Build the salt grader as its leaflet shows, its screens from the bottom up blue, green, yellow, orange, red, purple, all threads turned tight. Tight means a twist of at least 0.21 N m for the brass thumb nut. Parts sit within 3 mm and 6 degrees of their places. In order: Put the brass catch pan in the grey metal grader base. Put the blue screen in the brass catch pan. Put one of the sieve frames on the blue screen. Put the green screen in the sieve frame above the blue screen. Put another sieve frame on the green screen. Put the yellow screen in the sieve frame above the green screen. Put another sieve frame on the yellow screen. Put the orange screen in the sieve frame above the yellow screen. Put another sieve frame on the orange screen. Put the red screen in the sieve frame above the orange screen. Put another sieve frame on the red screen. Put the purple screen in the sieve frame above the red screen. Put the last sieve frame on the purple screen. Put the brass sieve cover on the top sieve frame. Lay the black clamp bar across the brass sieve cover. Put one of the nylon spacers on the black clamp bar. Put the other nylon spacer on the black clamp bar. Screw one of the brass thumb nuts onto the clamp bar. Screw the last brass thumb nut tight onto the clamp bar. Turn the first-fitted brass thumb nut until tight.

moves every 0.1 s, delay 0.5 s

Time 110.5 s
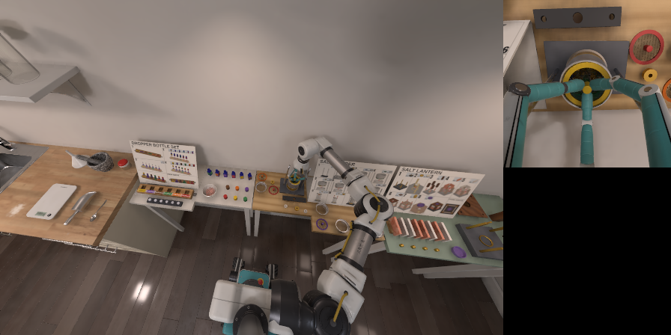C556 R570726383500600501422499563007t500490698i509505699m492505699e613649305

Rt500502500i496498499m504498499
Rt500499500i501500500m499500500
Ri501501500m499501500
Rt500499500i501501500m499501500
Rt500499500
R499498499t500498500i502501500m499501500
R498489498t500492500i509505500m492504500
R497480495t500486500i514508500m487507500
R493476483t500482501i515509501m484509501
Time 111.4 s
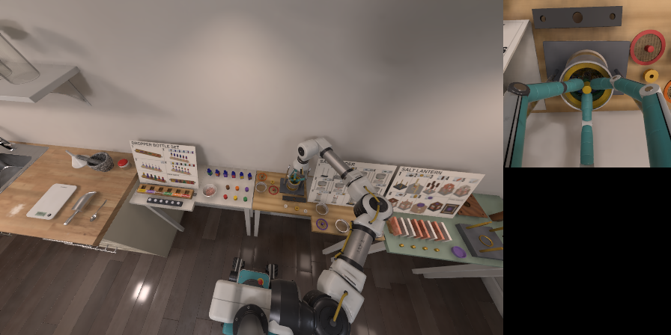C556 R570727383500600500422499563012t500487699i511506699m490506699e613649305

R487479470t500482501i515508501m484509501
R481487456t500483500i514508500m484509500e518490483
R474495449t500483500i515508500m485509500
R467503452499499500500t500490500i510506500
R461508463499497500500m495503500
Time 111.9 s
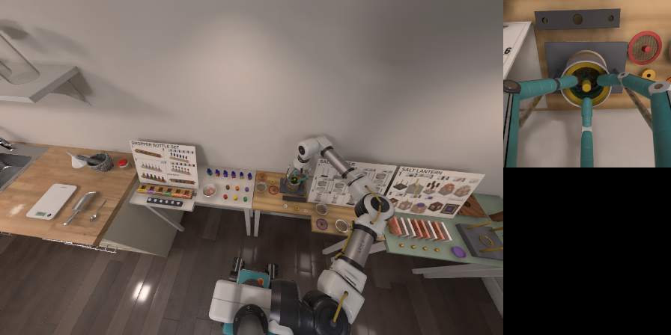C556 R569722381500600501422499562042t500472699i524514699m477513699e614647303

R454511483499495500500
R448512502499493500500
R445513517499493500500
R446514527499495500500
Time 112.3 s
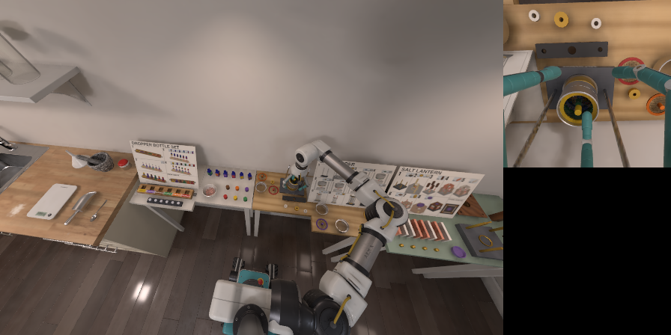C556 R559721363500600501421499562086t500450700i543525700m458524700e620644298

R447515532500497500500
R449516534
R453519532501499500500
R460522527
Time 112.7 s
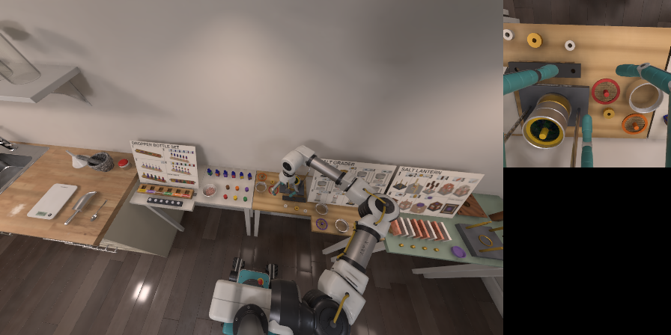C556 R543725363500600500417500556087t500450700i543525700m457525700e611646306

R473524518
R486524509
R495516503
hold
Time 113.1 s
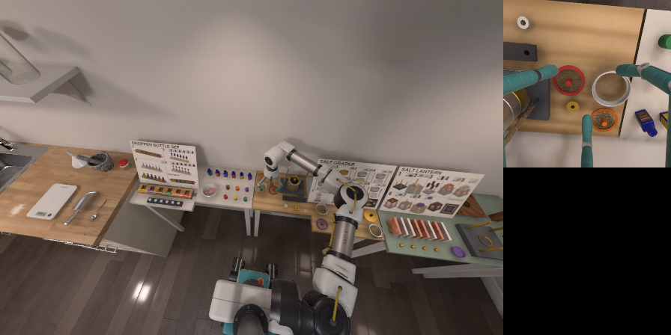C556 R523732376501600499416501554087t500450700i543525700m457525700e592650318

R499500499
hold
hold
R500508499
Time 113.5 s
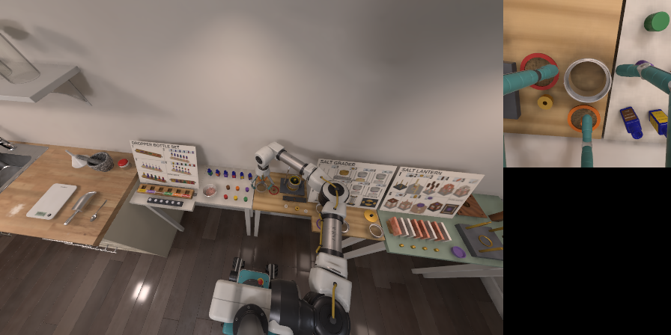C556 R519740380501600500416501554087t500450700i543525700m457525700e584655321

R500517499t500503500i498499500m502499500
R500521499t500505500i496497500m504498500
R499517500t500505500m504498500
R498509499t500505500i496498500m504497500
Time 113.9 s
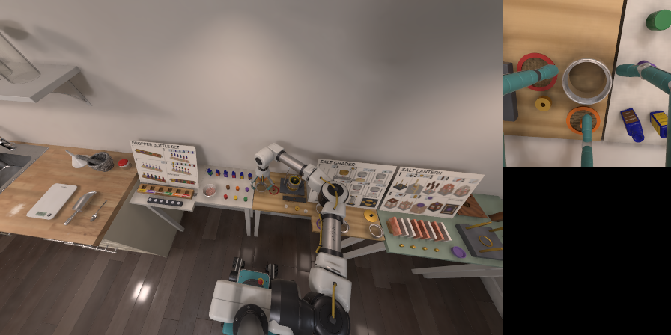C556 R519740380500600500416500554087t500450700i543525700m457525700e584655321

R499503499t500505500i495498500m504497500
Rt500502500i497498500
Rt500506499i491495499m509495499
Rt500511498i485491497m515492497
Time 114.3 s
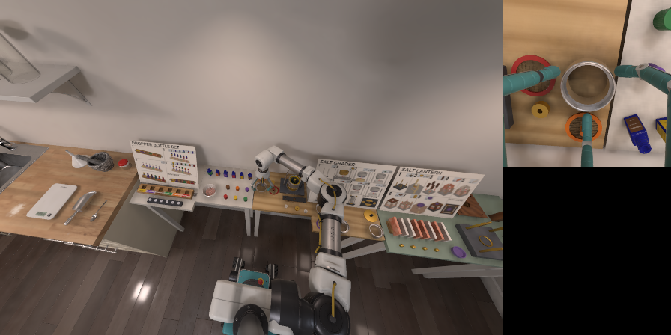C556 R519747380500600500416500554079t500455700i540523700m460523700e584659321

Rt500513498i483490497m517491497
Rm516491497
R500493498
R502482497i484491497m515491497
R510471491t500511498i485491497
R523466482e530478488
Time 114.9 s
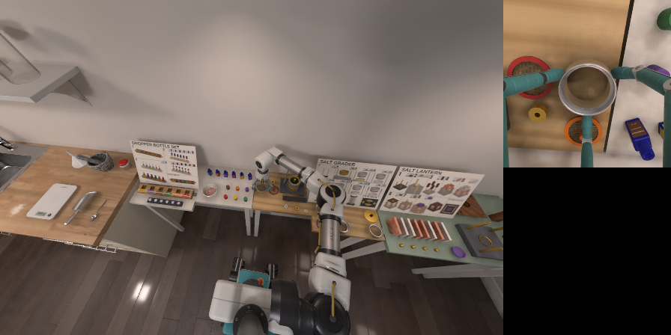C556 R519748380500600500416500554071t500459699i536521700m464521699e584659321

R535467474
R542469469500501501500
R545471467
R547473468499503500500
R547473471499504499500
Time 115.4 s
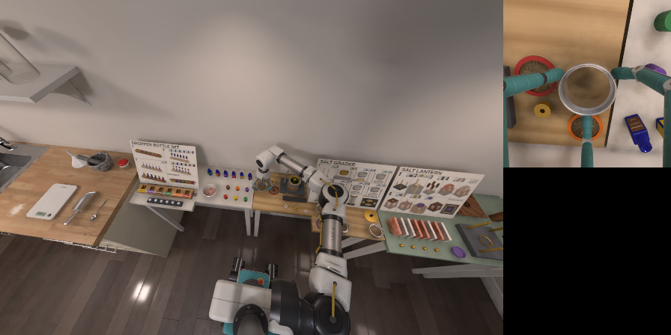C556 R521741378500600500416500554071t500459699i536521700m464521699e590655319

R548474476499506499500
R547474488499506500500
R544475504499506500500
R539478523499504500500
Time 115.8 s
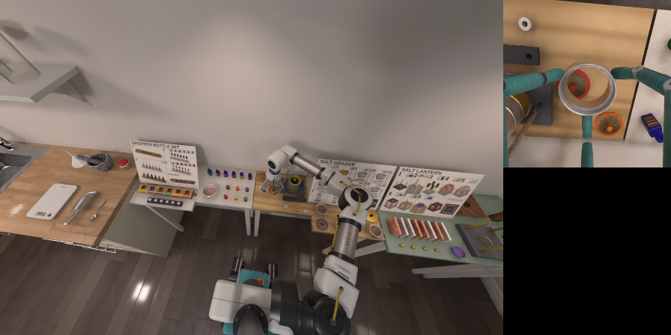C556 R537730368499600501416499554071t500459699i536521700m464521699e608648309

R534482538i484490497m515490497
R528490545
R521497546
R514506536
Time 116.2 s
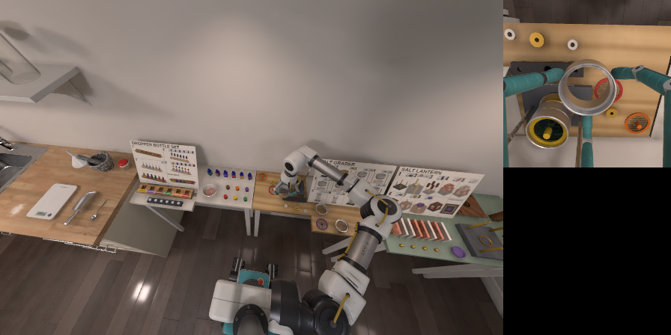C556 R554721361500600501420499560071t500459699i536521700m464521699e620645299

R508514523
R503515510
hold
R499502500
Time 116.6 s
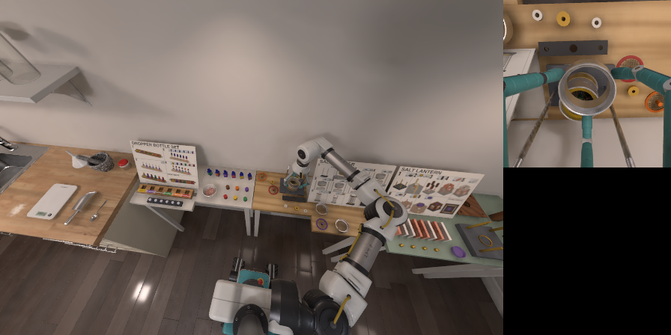C556 R567716375499600499422500562070t500459699i536521700m463521699e616644302

hold
hold
hold
R498500498
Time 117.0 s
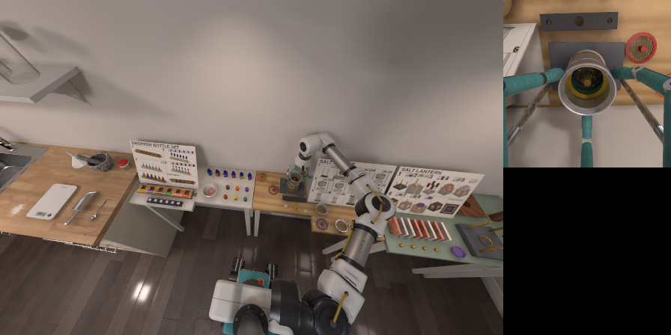C556 R570721383499600499422500562070t500459699i536521700m463521699e613647304

R498502498
R499504499
R499504499
R499504499
R499503499
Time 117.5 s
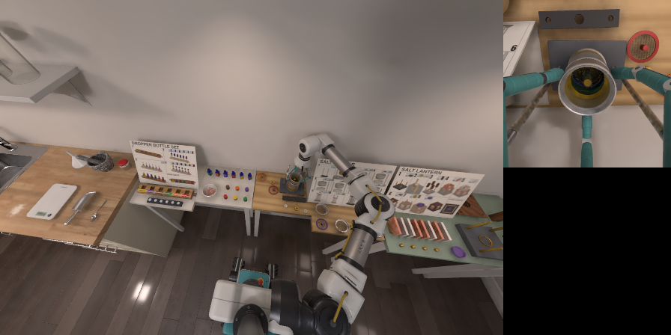C556 R570721383500600500422500562070t500459699i536521700m463521699e613647304

hold
hold
R499500499t500509499i488492498m511493498
Rt500503500i496497500m504497500
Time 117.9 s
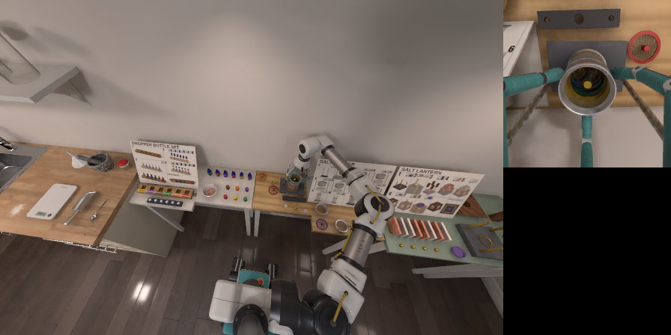C556 R570723383500600500422500562070t500459699i536521700m463521699e613648304

Rt500499500i501500500m499500500
Rt500499500i501501500m499501500
Rt500498500i501501500m499501500
Rt500498500i502501500m498501500
Rt500497500i503501500m497501500
Ri502501500m498501500
Rt500498500
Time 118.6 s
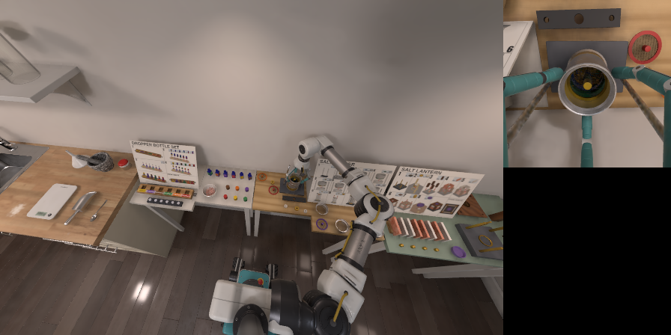C556 R570724383500600500422500562074t500457699i538522700m462522700e613648305

hold
R498497499
R498488499
R498479497t500503501i498499500m503499500
R496475489502499500500t500508501i493496500m507496500
R493478479503497500500t500512500i489494500m510494500e515488486
R487486464505495500500t500512500i489494500m510494500e524489476
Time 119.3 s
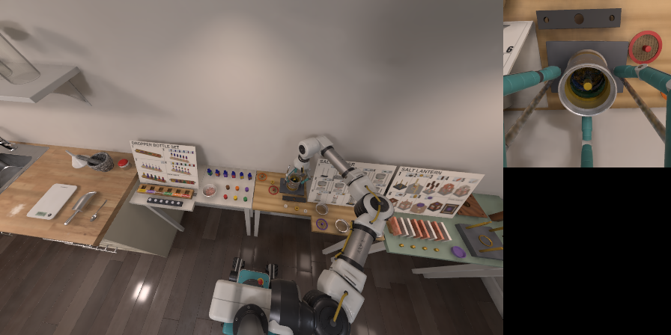C556 R570724383500600500422500562080t500454699i540523700m460523700e613648305

R481492453507493500500t500513500i489494500m511494500e528492471
R474501451508490499500t500512500i489493500m511494500e525499474
R469504459507487499500t500506500i490494500m510494500
R465508477505485498500t500505500i495497500m505497500
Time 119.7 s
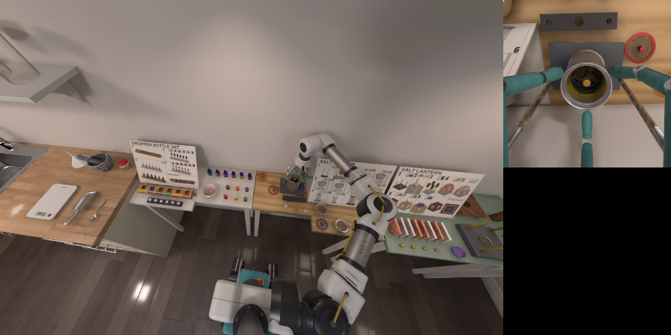C556 R569716379500600503420498561060t500464700i532518700m468518700e616645302

R462510494503484498500t500503499i497498499m502499499
R458512513502482497500t500509498i492496497m507496497
R456513526501481496500t500501500i499500500m501500500
R456514536501481496500t500498501i502501501
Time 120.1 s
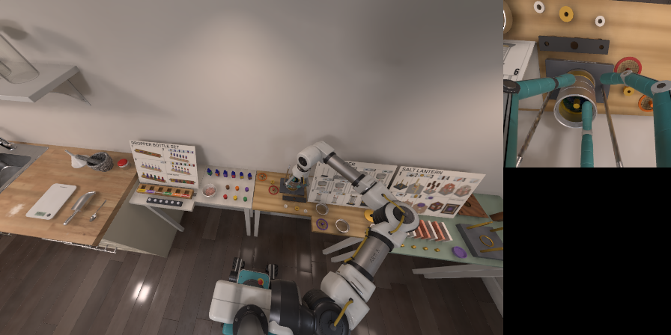C556 R559715363500599513413493549031t500477700i518511700m481511700e624641293

R457514541500481496500
R460514544500481496500
R462514545500481496500
R466516546500480497500
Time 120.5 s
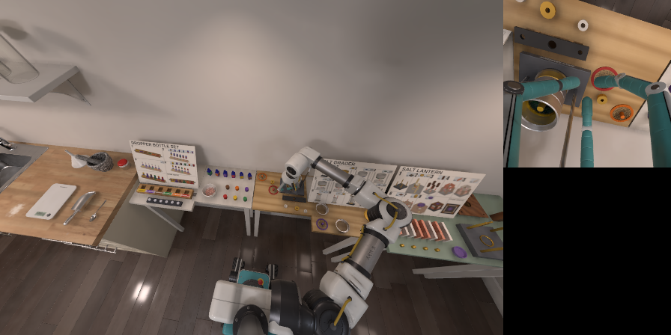C556 R547719367501599515405496531019t500484699i513508698m486508698e616642301

R469518547500480497500
R474521544500482497500
R479523539500485497500
R487523526501490498500
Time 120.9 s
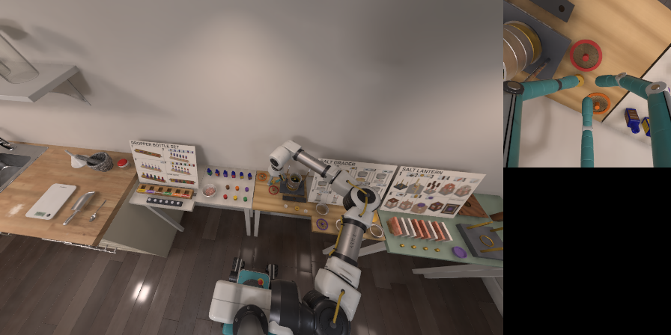C556 R532725382502599514400501507026t500480700i517510699m483510699e598646314

R494522513
R498515504502498500500
R499507500501499500500
hold
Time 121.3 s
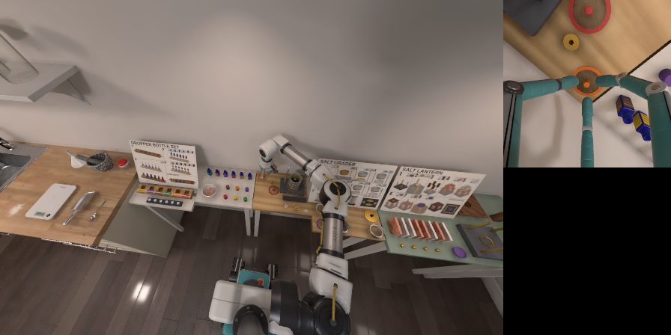C556 R523733399502599513401504484026t500480700i517510699m483510699e579652322

hold
hold
R500506499
R500513499
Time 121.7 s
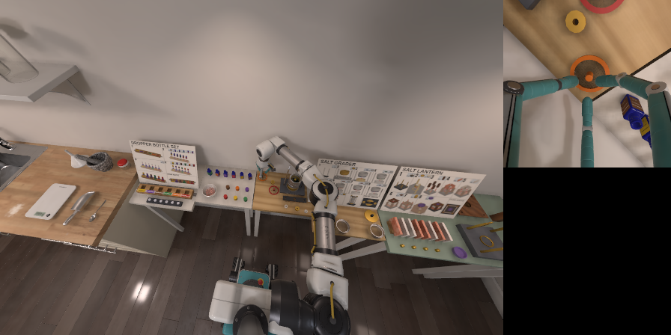C556 R521739402502599514402505479026t500480700i517510699m483510699e576656323

R499519499
R499519499t500503500i498499500m502499500
R499516499t500509500i493496500m507496500
R499512499t500502499i497498499m502498499
R499507499t500506498i491495497m508495497
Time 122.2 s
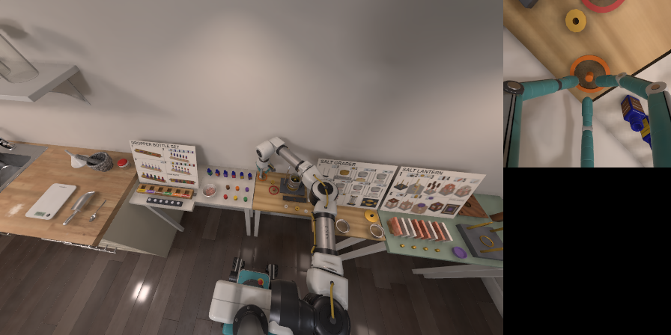C556 R522742403502599514402505479026t500480700i517510699m483510699e575657323

Rt500504500i497498500m503498500
Rt500503501m501499501
Rt500499500i499500500
Rt500504497i492496496m507496496
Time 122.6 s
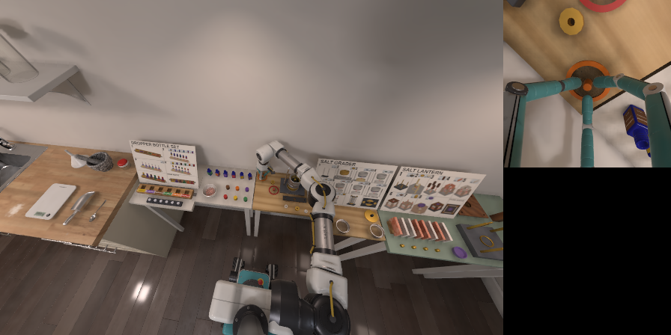C556 R521748402502599514402505479015t500486699i512507699m488507699e575661323

Rt500509496i487493494m513493494
hold
R500492498500501500500m511494496
R502481495
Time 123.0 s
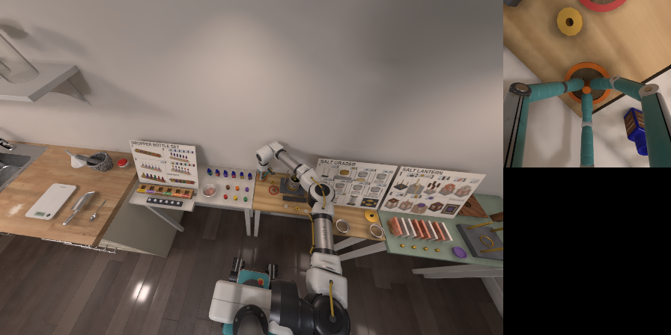C556 R521749403502599514402505479011t500488699i509505699m489506699e574661323

R507471487501505500500
R516466475501510501500i490493496e532475491
R524465465502515501500e544473485
R530466459502517502500
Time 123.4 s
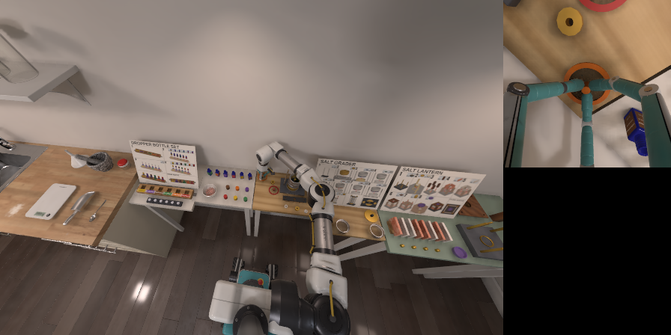C556 R521749402502599514402505479008t500489698i508505698m491505698e575661323

R531469456502518502500
R533470457501519502500
R534471457501519502500
R535472458501520502500
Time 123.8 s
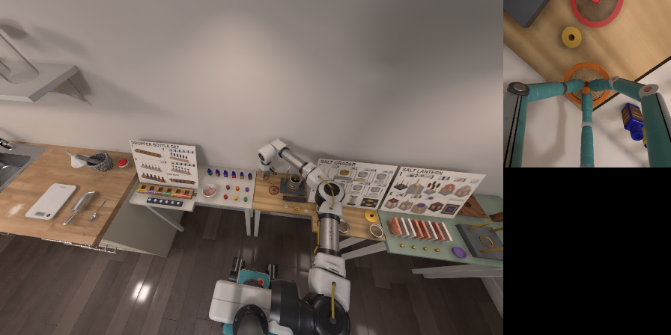C556 R528737394503599516400505492008t500489698i508504698m491505698e586653320

R537472460501520502500
R538473465500520502500
R538475474499520501500
R537477486499519501500
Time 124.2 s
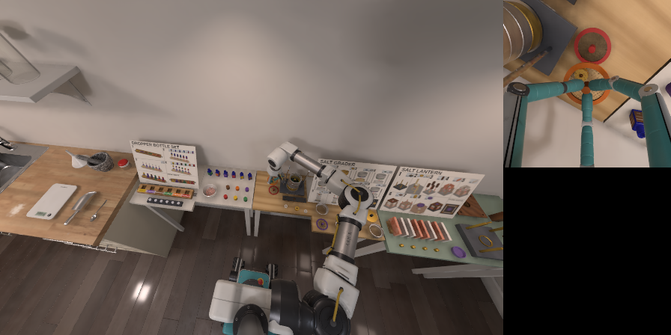C556 R539728381504598518401502513008t500489698i508504698m491505698e604646311

R534481503497518500500i489494496m510493496
R532484522496517500500e497492501
R527490535495514499500e485496514
R520496540495511498500e478501521
